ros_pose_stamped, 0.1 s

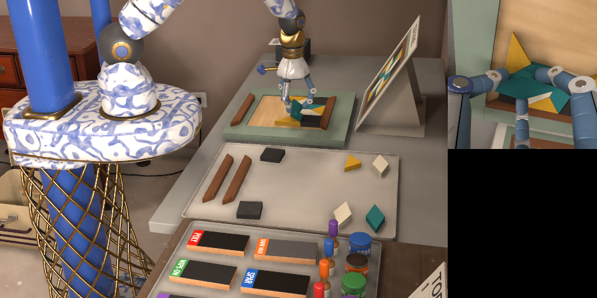R 432 302 874, 1 -1 -100, 25 97 0, 41, tips 0 -27 146, 23 14 146, -27 15 147. Base. Camera 718 -1303 1594, -27 84 -46, 96 27 -7
pose: {position: {x: 0.4322, y: 0.3023, z: 0.8740}, orientation: {x: 0.125, y: 0.992, z: -0.002, w: 0.005}}
gripper: {position: 0.0410}
thumb: {thumb_x: 0.0000, thumb_y: -0.0275, thumb_z: 0.1465}
index: {index_x: 0.0232, index_y: 0.0139, index_z: 0.1465}
middle: {middle_x: -0.0270, middle_y: 0.0151, middle_z: 0.1469}
base: {forward: 0.0000, left: 0.0000, turn_left: 0.000}

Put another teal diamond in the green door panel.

pose: {position: {x: 0.4044, y: 0.3545, z: 0.8692}, orientation: {x: 0.096, y: 0.995, z: 0.001, w: 0.002}}
gripper: {position: 0.0264}
thumb: {thumb_x: 0.0000, thumb_y: -0.0246, thumb_z: 0.1453}
index: {index_x: 0.0191, index_y: 0.0125, index_z: 0.1453}
middle: {middle_x: -0.0209, middle_y: 0.0117, middle_z: 0.1451}
base: {forward: 0.0000, left: -0.0001, turn_left: 0.000}
